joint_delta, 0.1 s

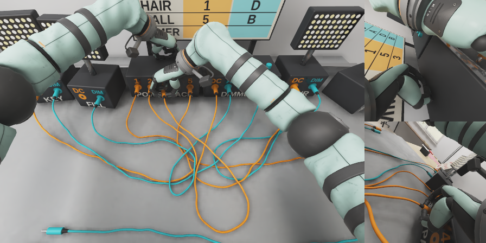R joints 87 24 -40 63 114 -87 -16, 618 53 838, -3 14 -99, 5 99 14, 0, tips 12 30 89, 16 47 92, 5 37 53. L joints 103 35 -63 49 114 -66 -31, 749 49 882, 33 9 -94, -26 97 0, 0, tips 15 -31 88, 16 -51 88, 5 -36 60. Torso joints 113. Base. Head 0 34. Camera 241 -3 1204, 61 0 -79, 0 -100 0

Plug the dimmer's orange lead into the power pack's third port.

R505495500490500500497501t505520487i504480485m500500500 L497500500497500500496499t500498500i500504500m500500497 B500500500 E499499
